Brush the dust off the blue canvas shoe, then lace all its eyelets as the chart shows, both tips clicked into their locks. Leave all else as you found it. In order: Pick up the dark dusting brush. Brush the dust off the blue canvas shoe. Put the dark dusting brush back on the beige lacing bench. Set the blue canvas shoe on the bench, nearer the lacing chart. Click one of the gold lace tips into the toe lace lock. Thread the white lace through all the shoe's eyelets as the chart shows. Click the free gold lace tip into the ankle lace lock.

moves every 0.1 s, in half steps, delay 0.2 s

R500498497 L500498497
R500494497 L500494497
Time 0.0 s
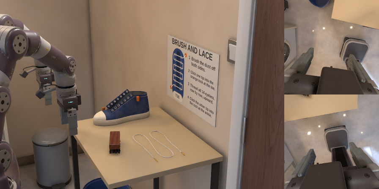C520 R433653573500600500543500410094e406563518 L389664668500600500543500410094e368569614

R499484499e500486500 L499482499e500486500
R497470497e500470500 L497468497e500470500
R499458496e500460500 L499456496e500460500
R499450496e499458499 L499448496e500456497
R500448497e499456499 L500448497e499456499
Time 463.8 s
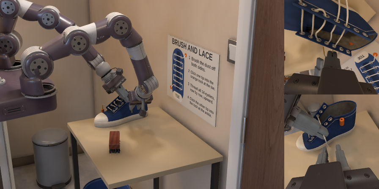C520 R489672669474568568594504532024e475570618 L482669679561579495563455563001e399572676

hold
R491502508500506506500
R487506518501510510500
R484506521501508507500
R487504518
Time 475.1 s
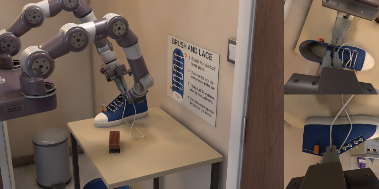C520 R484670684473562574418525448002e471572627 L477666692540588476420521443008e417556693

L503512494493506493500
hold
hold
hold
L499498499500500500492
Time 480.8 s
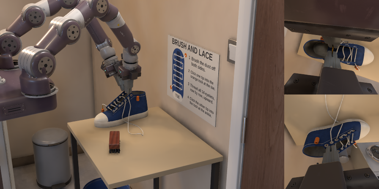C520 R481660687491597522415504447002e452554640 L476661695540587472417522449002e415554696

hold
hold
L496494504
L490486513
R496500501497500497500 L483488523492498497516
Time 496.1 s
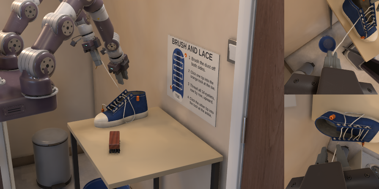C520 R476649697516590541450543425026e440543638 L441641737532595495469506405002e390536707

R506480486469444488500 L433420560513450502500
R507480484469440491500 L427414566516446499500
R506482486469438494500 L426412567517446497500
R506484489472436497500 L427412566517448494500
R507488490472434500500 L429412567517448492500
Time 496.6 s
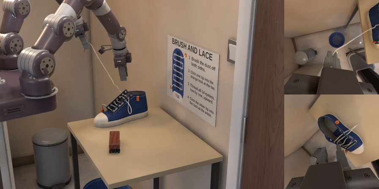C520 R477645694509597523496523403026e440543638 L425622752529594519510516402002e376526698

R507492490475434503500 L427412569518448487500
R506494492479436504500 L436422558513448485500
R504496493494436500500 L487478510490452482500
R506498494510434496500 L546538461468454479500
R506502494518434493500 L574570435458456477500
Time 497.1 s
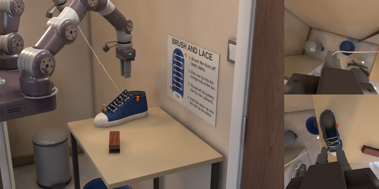C520 R479642692501600504554502416026e442549642 L408601768525587542556522420002e364521689

R507506496521434490500 L578574428455456477500
R506508497521434487500 L577574430452456480500
R504508499520434486500 L577574430451456481500
R503512500520434483500 L575576428449454485500
R504514499520436480500 L575574428449454488500
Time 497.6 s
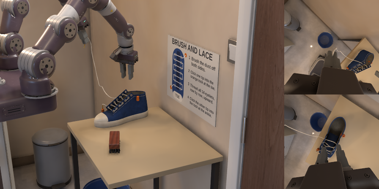C520 R481644691502598522593506464026e443545638 L427620752529594517585483450002e374525697

R504516499520436478500 L578574428449454491500
R503514500520436475500 L578574428449454494500
R503516500519438473500 L577574430451454498500
R503516500516444473500 L575572431449456500500
R500522503510466482500 L574572430448456504500
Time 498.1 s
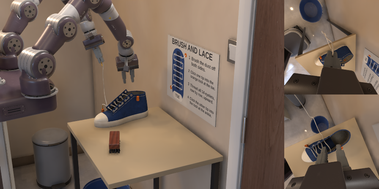C520 R482649692503591540597487523026e446545635 L448641734534593487594466504002e391536707

R497528506504488493500 L573570431448458504500
R496532504 L561560437453472498500
R496532504 L547548442460486488500
R493530504 L536538445465494481500
R493528504 L529532452466498480500
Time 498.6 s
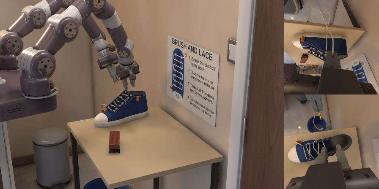C520 R482657694503589546588476541026e450549636 L466659717540582459586481546002e408556713

R494518500 L516518470480498486500
L504504490493498493500
L499498496
hold
R499498499
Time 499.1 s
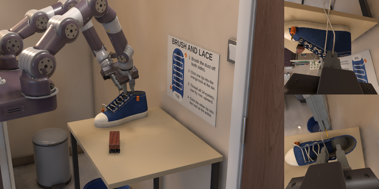C520 R482662695503589546588475541026e451554639 L472665709549568446583481552002e412568716

hold
hold
hold
hold
L499498499
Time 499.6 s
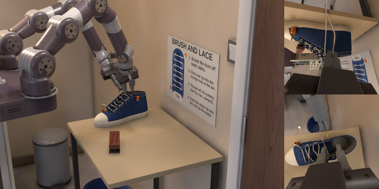C520 R482662695503589546588475541026e451554639 L472665709549568446583481552002e412568716

hold
hold
hold
hold
hold
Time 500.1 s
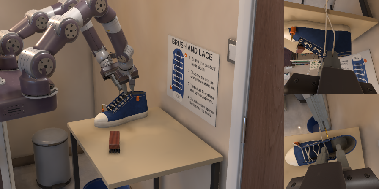C520 R482661695503589546588475541026e451554639 L472665709549568446583481552002e412568716

hold
hold
hold
hold
hold
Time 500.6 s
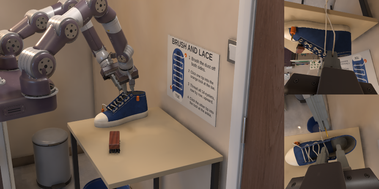C520 R482661695503589546588475541026e451554639 L472665709549568446583481552002e412568716

hold
hold
hold
hold
hold
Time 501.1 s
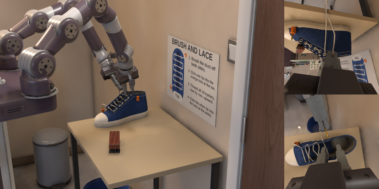C520 R482661695503589546588475541026e451554639 L472665709549568446583481552002e412568716

hold
L500510497499502490500
R499500499 L503518494499502482500
L504514493500500486500
L504506490501500493500
L504500487
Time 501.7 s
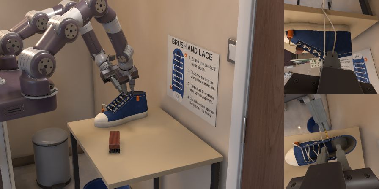C520 R482662695503589546588475541026e451554639 L472667708554563445582475551002e413571718

L504498487
L504496487
R499500499 L506496486
L507496484
L507498484
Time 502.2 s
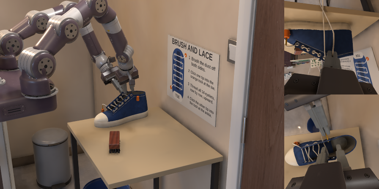C520 R482662695503589546588475541026e451554639 L474668706555563445582473551002e414572716

R499500496 L504498490
L499498496499500499500
L499498499
hold
hold
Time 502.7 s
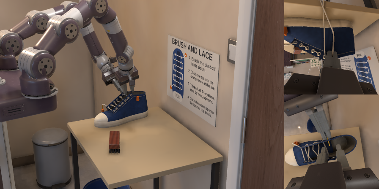C520 R482662694503589546588475541026e451554639 L475668703555562445582473551002e415572715

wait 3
R499498499501498499484
hold
R499498499500500500500
hold
R496504501501494499500
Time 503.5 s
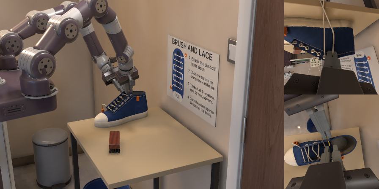C520 R482662695503588547587475541010e451554639 L475668703555562445582473551002e415572715

R496514507503482497500
R494520508504480499500
R494518508503486500500
R496510507
hold
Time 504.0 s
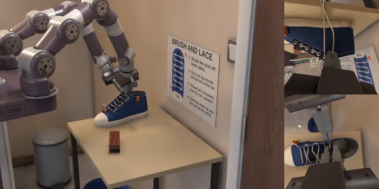C520 R481665696500588548583474549010e453557640 L475668703555562445582473551002e415572715

hold
hold
hold
R499498499500500500490
hold
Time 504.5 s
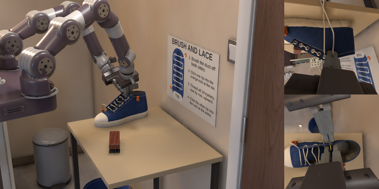C520 R481666697498588548582473551010e453559641 L475668703555562445582473551002e415572715

hold
hold
hold
hold
hold
hold
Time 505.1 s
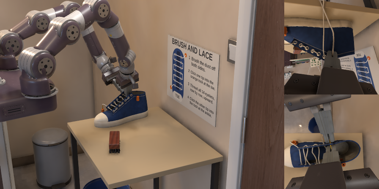C520 R481666697498588548582473551002e453559641 L475668704555562445581473551002e415572715

hold
hold
hold
L497498497500500500510
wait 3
R499496496493500496500 L499494501
R501494490480500489500 L496486504
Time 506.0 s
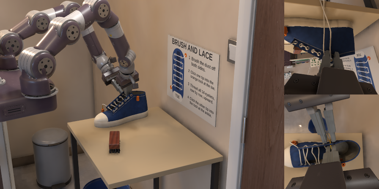C520 R481666697498588548582473551002e453559641 L475668703555562445581473551012e415572715

R503492489472500483500 L494480506501500504500
R503490489470500481500 L494478503500496511500
R504490490473500481500 L496474499497492517500
R506490492475502483500 L497474497498492518500
R503490492476502484500 L497474494498494518500
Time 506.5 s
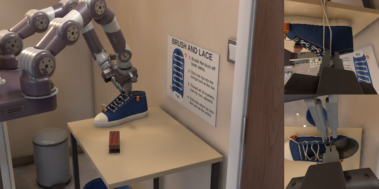C520 R481665695507594532579475556002e449556643 L474664705554564445582476552012e414568714

R503490492477500486500 L499474496498494518500
R504488493482500487500 L499478496500494514500
R503486494 L501484493
R500486494 L503488492499500501500
R499486496 L503490492
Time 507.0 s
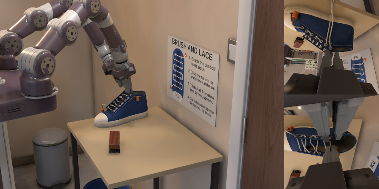C520 R483662694521597513576476560002e443555647 L474658704546572448581490558012e413561711

R497488497508500506500 L501494490508500506500
R496490499524500516500 L501496490525502517500
R497492497535500521500 L503496489537504526500
R500494494538500524500 L503496489539504529500
R501494496538500524500 L504496490539502526500
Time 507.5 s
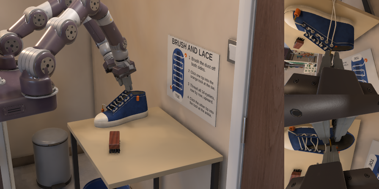C520 R483660694517597519577475559002e444553644 L475656703541578453581491557012e413557706

R500494500539500523500 L503498492541502527500
R500492503534500517500 L503498494534502523500
R501492501520500509500 L501498496518502513500
hold
hold
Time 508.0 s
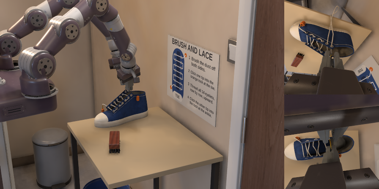C520 R483658693498587550582473550002e453553636 L476656701519597483585493552012e417553693

hold
hold
hold
hold
L501506499501502499500
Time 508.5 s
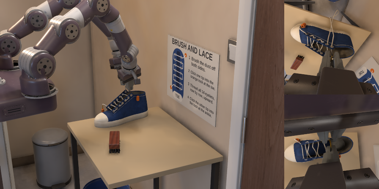C520 R483658693497585552583473549002e453553635 L476656700517597485585493552012e417553692

L504512499503504500500
L501510499
L499504499500502500500
hold
hold
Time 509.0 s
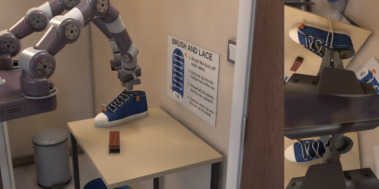C520 R483658693497585552583473549002e453553635 L477658700516598486586493550012e418555692

hold
L499498499500500500488
hold
hold
L497498500
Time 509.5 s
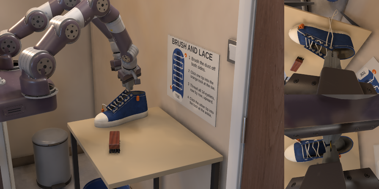C520 R483658693497585552583473549002e453553635 L477658700517598485587493550002e418555692

hold
hold
hold
hold
hold
hold
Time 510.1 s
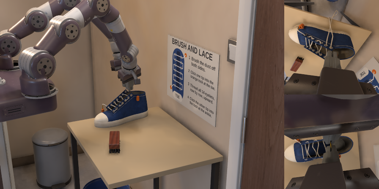C520 R483658693497585552583473549002e453553635 L477658700517598485587493550002e418555692

L497498500
hold
hold
R499498499500500500510
R499498499500500500508
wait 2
R500494494
R507486484
